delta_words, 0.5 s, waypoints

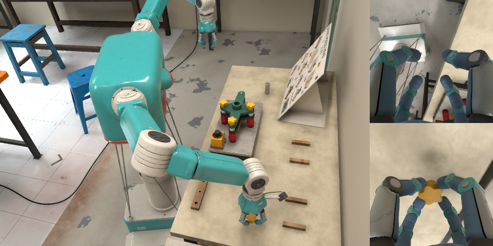R 97 933 581, -1 100 0, -74 0 -67, 27, tips 0 -18 122, 19 0 123, 0 22 123, -18 0 123. L 18 771 1443, -1 100 0, 76 1 65, 41, tips 0 27 123, 27 0 123, 0 -27 123, -27 0 124. Base. Camera 983, -8 66 75, 99 13 0

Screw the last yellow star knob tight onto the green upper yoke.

R right 9 up 70 away 120 tipaway 0 close 15t500505497i488501495m500487495r511501496 L right 0 open 1t500500501i501500500m500500500r500500500 B500500500
